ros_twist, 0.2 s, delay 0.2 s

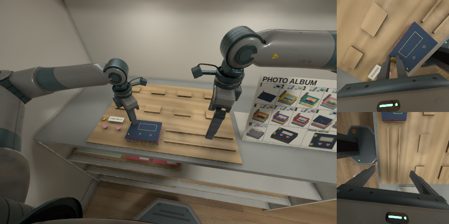R 447 -101 167, 1 0 -100, 99 -14 1, 128. L 486 239 57, 0 0 -100, -70 -71 0, 20. Base. Head 9 47. Camera 134 12 530, 67 10 -73, 15 -99 0

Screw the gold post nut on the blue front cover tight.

right_twist: {linear: {x: 0.000, y: 0.000, z: 0.000}, angular: {x: 0.00, y: 0.00, z: 0.00}}
right_gripper: {position: 0.128}
left_twist: {linear: {x: 0.000, y: 0.000, z: 0.000}, angular: {x: 0.00, y: 0.00, z: -1.99}}
left_gripper: {position: 0.012}
cmd_vel: {linear: {x: 0.000, y: 0.000}, angular: {z: 0.00}}
head: {pan: 0.00, tilt: 0.00}
